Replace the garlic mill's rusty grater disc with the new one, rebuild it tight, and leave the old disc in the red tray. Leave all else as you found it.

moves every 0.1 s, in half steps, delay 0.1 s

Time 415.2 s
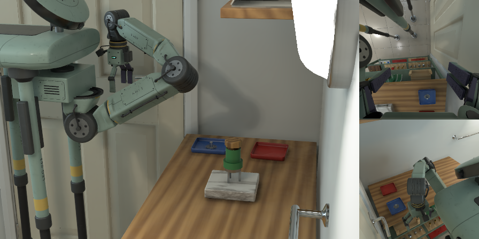C518 R445633761500600500532500595120e499605697

hold
B505500500
B517500500
B530500500
B535500500
B527500500
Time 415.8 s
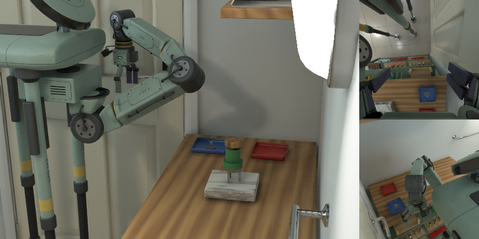C518 R454633758500600500532500595120e508605694

hold
hold
hold
hold
hold
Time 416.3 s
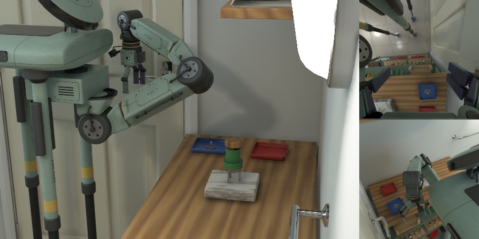C518 R457632757500600500532500595120e510605693

hold
hold
R500492500e500492500
R500476500e500476500
R500460500e500462500
R500456500e500456500
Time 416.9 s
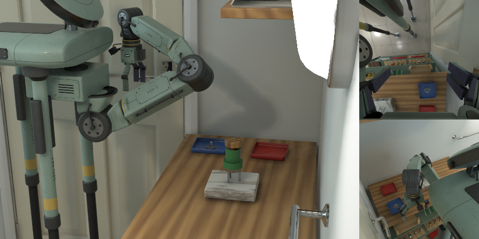C518 R457628757500600500532500595120e510601693

R500462500e500458500
R500476500e500472500
hold
hold
hold
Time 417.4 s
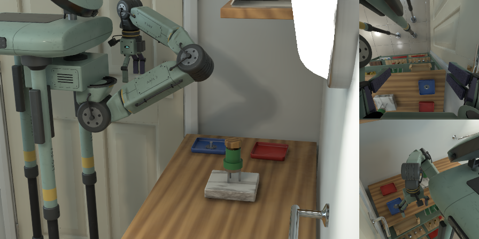C518 R457623757500600500532500595120e510595693

hold
hold
R518500490500520500464
R538504476500542500500
R564506460500552500500
R582508450500552500500
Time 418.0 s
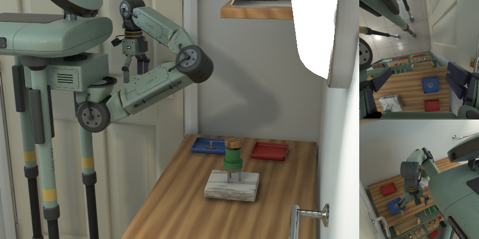C518 R462623754500600500549500587111e509596683

R595510439500554500500
R599510433500554500500e453518381
R596510430499554498500e426496376
R591510427499552498500e417490387
R584512419499552498500e423504404
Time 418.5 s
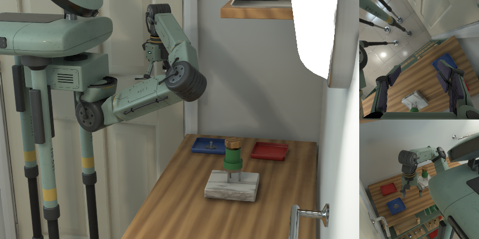C518 R486626738499600500584501555084e496601653

R582510414499552498500e416498413
R573510408499552498500e416500424
R569510401499554498500e419504433
R564512401499554498500e412494442
R564512399497554499500e416490454
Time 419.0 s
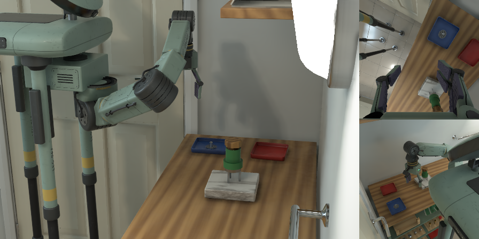C518 R505629715499600501599501511084e475602634

R564510399497552499500e432498465
R564512399499552498500
R564512399499552498500
R564512399497554499500
R564510401497554499500
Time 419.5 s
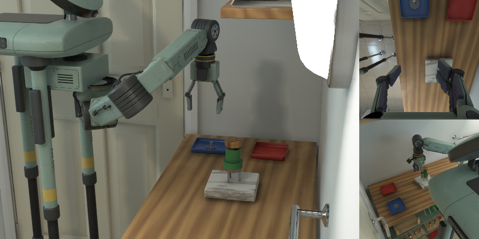C518 R521632688499600501593501465084e462603627

R563512403499552498500
R561512402499552498500
R556510408497552499500
R545506431497552499500
R533504454497550499500
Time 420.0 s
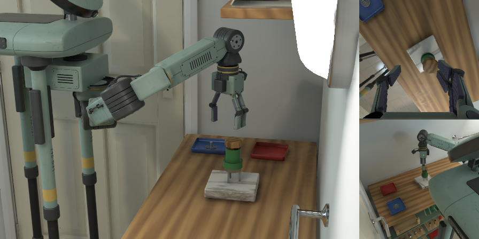C518 R536634664499600501567501426084e460603626

R518502479499532498500
R506502494499512498500
hold
hold
R496514501500500500484
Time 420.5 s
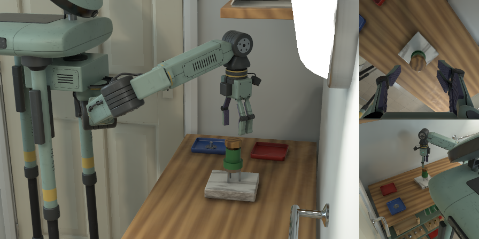C518 R539635659500600500552500414084e459602627

R492532501
R492552501
R497560499
R500554500
R500542500
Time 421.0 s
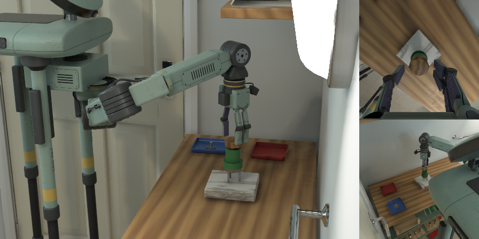C518 R537646660500600500552501414068e458607624

R498522501
hold
hold
R502498499500500500470
hold
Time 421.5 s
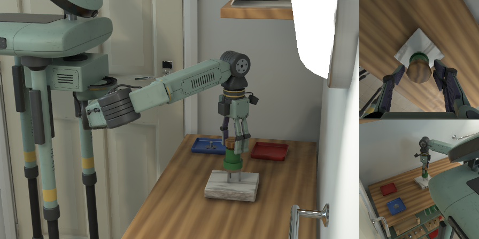C518 R537650660500600500552501414068e457609623

hold
hold
hold
hold
hold
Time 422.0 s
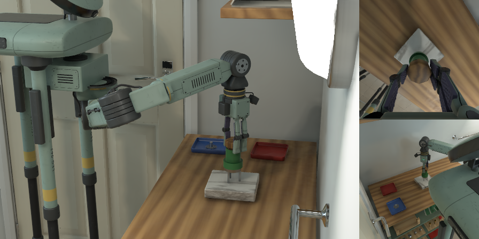C518 R537650660500600500552501414050e457609623

hold
hold
hold
R500482500
R500460500
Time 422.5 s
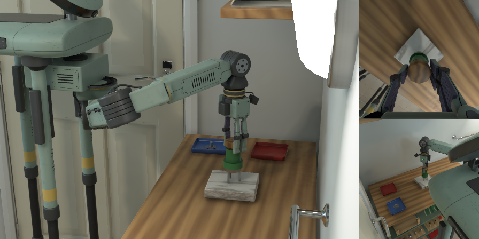C518 R537649660500600500552501414049e457608624

R499436503
R497428499
R493434487
R486454471
R472476444
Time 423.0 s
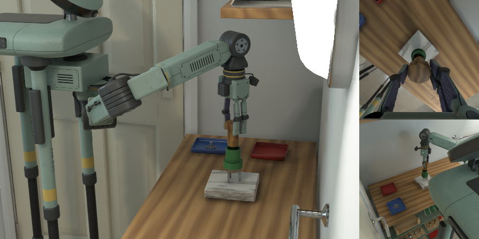C518 R536633657500600500552500414049e457601626

R462494422
R455516410500500500500
R456536412e431516480
R462558422e433510486
R466576436498500501500e441522485
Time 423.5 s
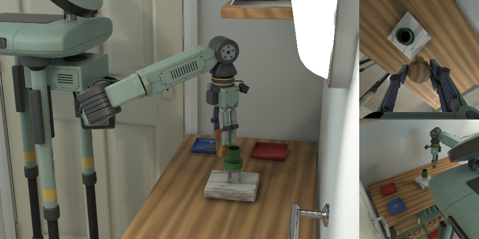C518 R526639636500600501552501414049e441605621

R475594454
R485600469
R491604482
R495596491
R499580496
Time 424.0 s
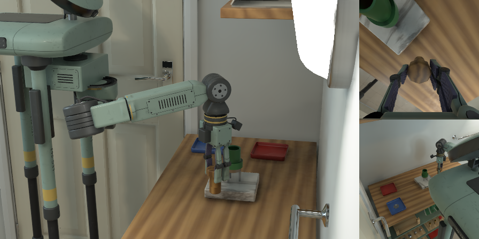C518 R521664629500600500552500415049e433617617

R499558498
R500532500
R500514500
R500504500
hold
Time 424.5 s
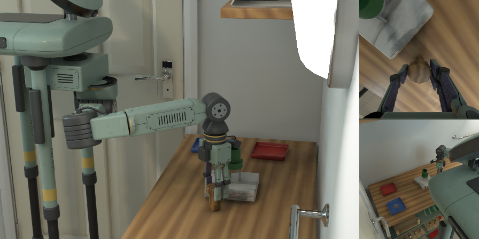C518 R521673629500600500552500415049e433621616

hold
hold
R500500500500500500511
hold
hold
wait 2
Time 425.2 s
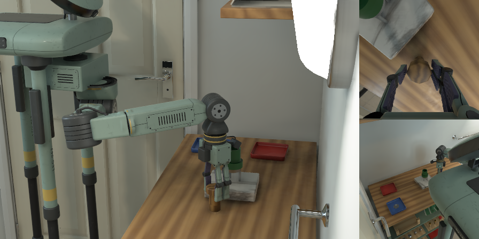C518 R521673629500600500552500415060e433621616

hold
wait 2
R500470500500538500500
R500436500500576500516
R503408508500600500500
R509404520500606500500
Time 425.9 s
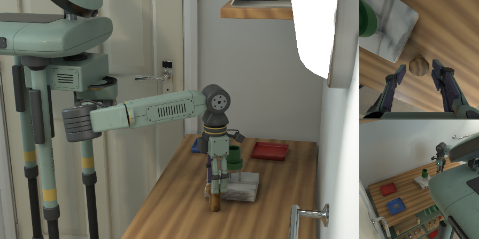C518 R521662629500600500511500401066e433613618

R521410541500610500500
R532424561500610500500
R541446579502610499500
R543466586500608500500e557466522
R544486588500606500500e563500509
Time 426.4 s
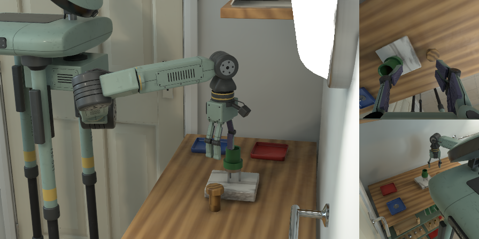C518 R530645645500600500424500435076e443596626

R541498581502604499500e565516504
R534504566502608499500e558526501
R522506545502606499500e539514503
R512506523500574500500e517500505
R505502509500534500500
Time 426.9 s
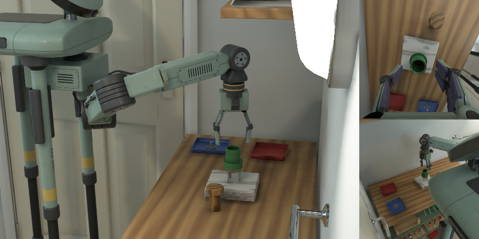C518 R537645659500600500401500516076e455599627

R501500502
hold
hold
hold
R500520500
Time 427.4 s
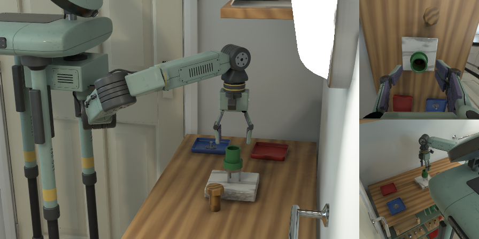C518 R537645660500600500402500519076e455599627

R500544500
R500564500
R500568500
R500562500
R500548500
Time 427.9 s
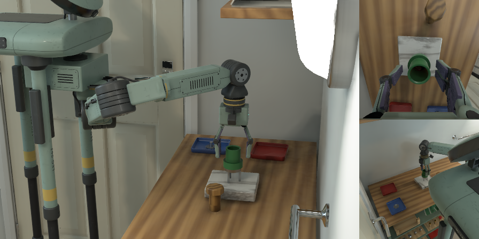C518 R537659660499600500402499519076e455604624

R500528500
hold
hold
R500500500499500498478
hold
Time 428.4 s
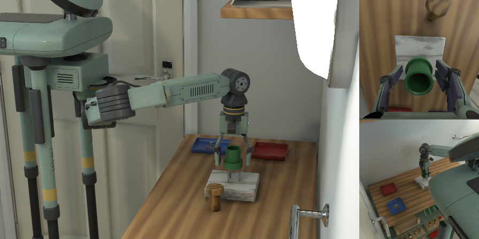C518 R537663660500600500402500519076e455606624

R500500500500500500500
hold
hold
hold
hold
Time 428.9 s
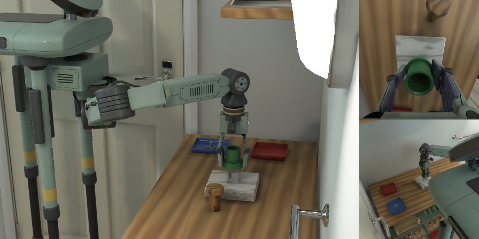C518 R537663660500600500402500519058e455606624

R498500501500500500494
hold
hold
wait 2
R498500501500454500500
R498500501500408500500
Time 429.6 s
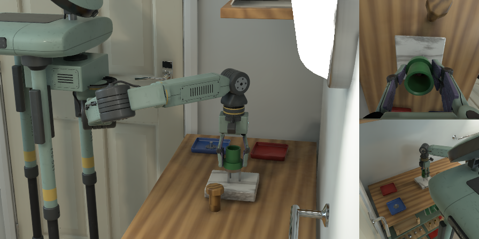C518 R537663660500600500400500509058e455607623

R498500501500384500500e509542488
R498500501500382500500
R498500501500382500500
R498500501500382500500
R497500499500384500500
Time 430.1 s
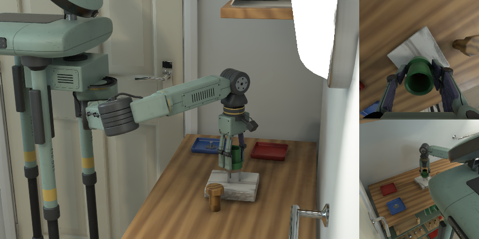C518 R538663660500600500441500419058e457616621

R497500499498384501500e502504499
R497500499498382501500e500498500
R497500499498384501500
R497500499498382501500e498496501
R497500499498382501500e499492503
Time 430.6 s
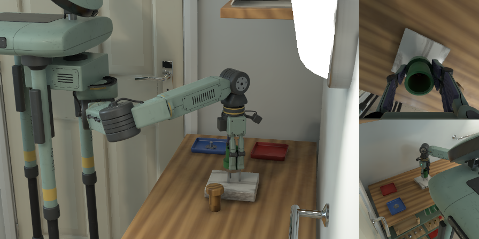C518 R537663660500600501539500408058e457617621

R499500498498384501500
R499500498498384501500e498494501
R499500498498384501500
R499500498497384499500e499504498
R499500498499386498500e496496499
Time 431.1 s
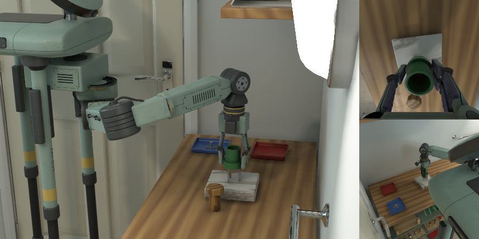C518 R537663660500600500599500486058e458617621

R499500498500384500500e496490501
R499500498500384500500
R499500498499386498500e496496499
R499500498499382498500
R499500498500390500500e499506498
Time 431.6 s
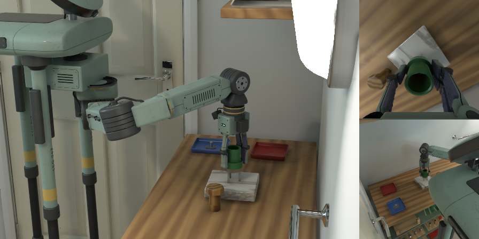C518 R537663660500600500563500578058e457616621

R499500498500430500500
R500500500500474500500
hold
hold
R499500498500504500511
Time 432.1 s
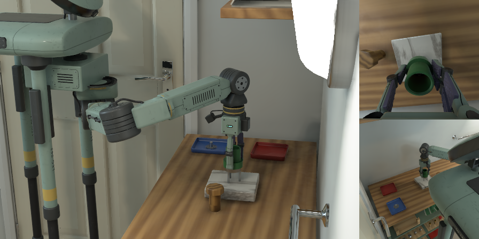C518 R537663660500600500536500593058e458618621

R499500498500516500500
R500500500500552500500
R501500502500590500500
R500500500500610500500
R500500500500614500500
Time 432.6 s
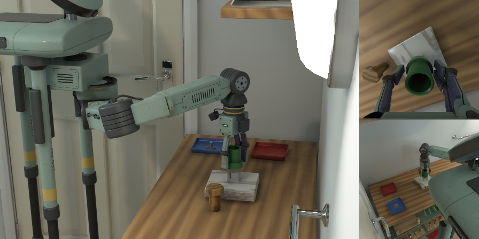C518 R537663660500600500579500561069e457614621

R500500500500614500500
R500500500502614499500
R500500500502614499500
R500498500500614500500e494478506
R500500500500614500500e499492503
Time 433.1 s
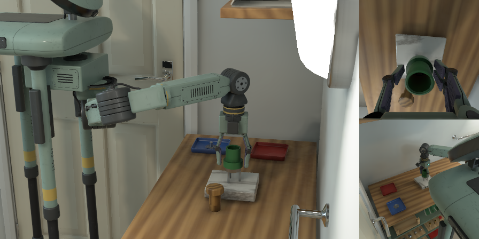C518 R537663660500600500594500465069e455606624

R500500500500614500500e498498501
R500500500500614500500e499506498
R500500500500616500500
R501500502499614498500e501508497
R500500500499612498500
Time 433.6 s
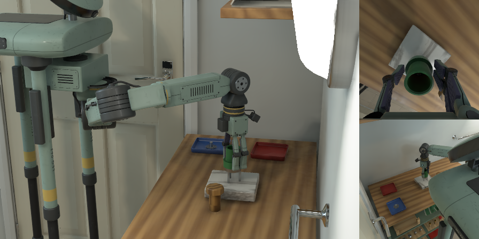C518 R537663660500600500519500402069e455606624

R500500500502612499500e498496501
R499500498500616500500e502502499
R500500500500616500500
R501500502500612500500e501506497
R500498500500612500500e500500500
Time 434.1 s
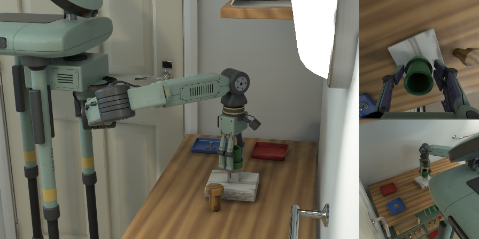C518 R537663660500600500427500431069e455606624

R500500500502614499500e501508497
R499500498500614500500e499504498
R500500500500614500500
R500500500500614500500e503500501
R500500500500606500485e500502500
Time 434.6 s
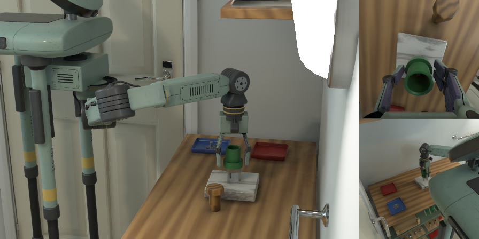C518 R537663660500600500403500525069e455606624

R500502500500574500500
R500500500500536500500
R501498502500512500500
R500500500500496500500
R500500500500454500500
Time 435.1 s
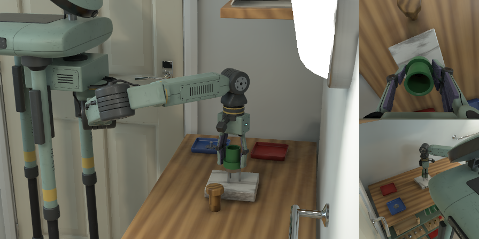C518 R537663660500600500417500556058e455605624

R500500500500410500494
R500498500500388500500
R500498500500386500500e511540490
R500498500500384500500
R498498501500384500500
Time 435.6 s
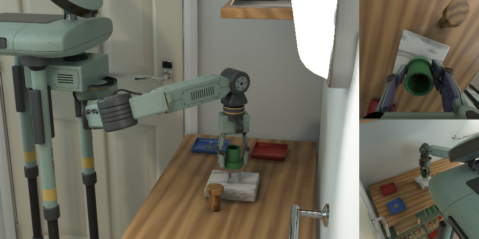C518 R537663660500600500405500469058e456614622

R498498501500384500500
R498500501500384500500e504510499
R498498501500386500500e498496501
R498498501500384500500
R497498499498382501500e500500500
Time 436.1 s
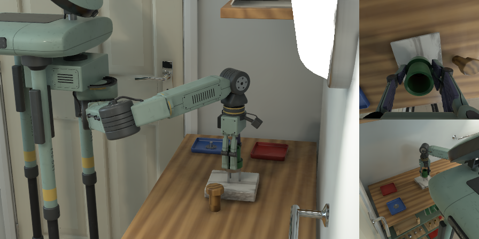C518 R538663660500600500477500403058e457617621

R497498499498382501500e498494501
R497500499498384501500
R497500499498384501500e501496502
R497498499498386501500e499488503
R497498499498386501500
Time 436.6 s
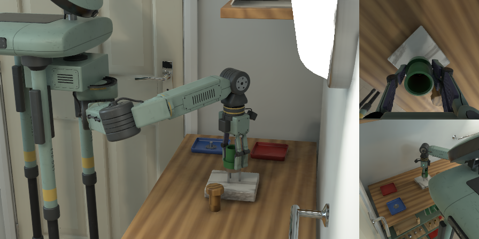C518 R538663660500600501572500431058e457617621

R497498499498384501500e500498500
R497498499497384499500e496492501
R499498496497384499500
R499498496500384500500e498496501
R499498498500386500500e498494501
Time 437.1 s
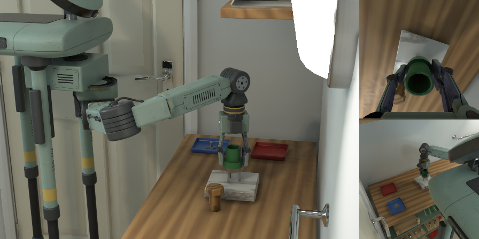C518 R537662660500600500596500527058e458617621

R499498498499386498500
R499498498499382498500e498496501
R499498498500392500500e494486502
R499498498500430500500
hold
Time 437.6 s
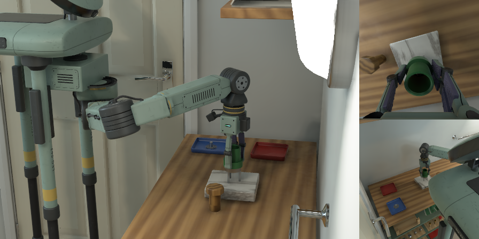C518 R537662660500600500538500592058e457616621

hold
R501500497500500500500
hold
hold
R500500500500500500500
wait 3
R499500498500506500511
R499500498499516498500
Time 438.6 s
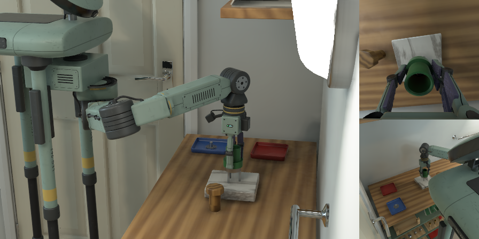C518 R537662660500600500537500593058e457616621

R499500498499552498500
R500500500500590500500
R500498500500610500500
R500500500500612500500
R501500502502614499500
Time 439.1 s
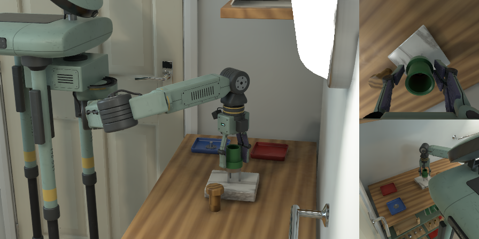C518 R537662660500600500590500544069e456610622

R500500500502614499500
R500498500500616500500e497488503
R500500500500612500500
R500500500500612500500e500500500
R500500500500612500500e499504498
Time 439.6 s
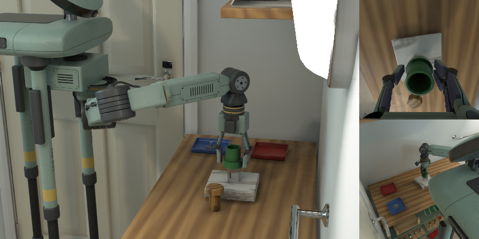C518 R537662660500600500584500446069e455606624

R500500500502612499500e500502500
R500500500500614500500e501506497
R500500500500614500500
R501500502500614500500e500498500
R500500500500614500500e498500501
